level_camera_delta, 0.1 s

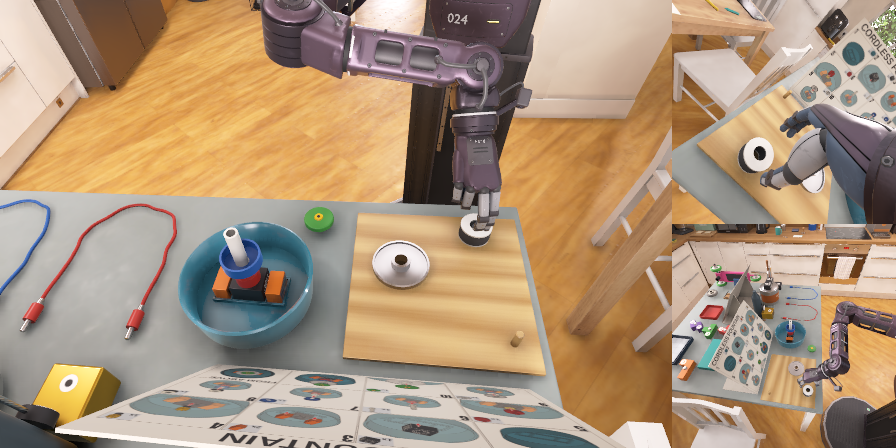R 188 494 442, 0 100 0, 2 0 -100, 60, tips 13 3 105, 20 76 106, 5 75 105, -8 34 56, -18 33 50. Base. Camera 1433, -5 76 65, 100 6 0

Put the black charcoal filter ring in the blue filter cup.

R509521503500500500501t500500500i500500500m500500500r500500500l500500500 B500500500
